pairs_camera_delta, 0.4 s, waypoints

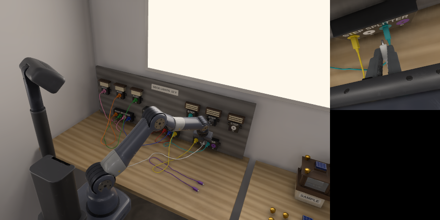R 246 202 1560, 19 57 80, 89 25 -39, 12. Base. Camera 1037, 4 -87 -49

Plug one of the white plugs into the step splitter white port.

position x=-19 y=+18 z=+44 grip=-12 | base forward=+0 left=+0 turn_left=+0.0
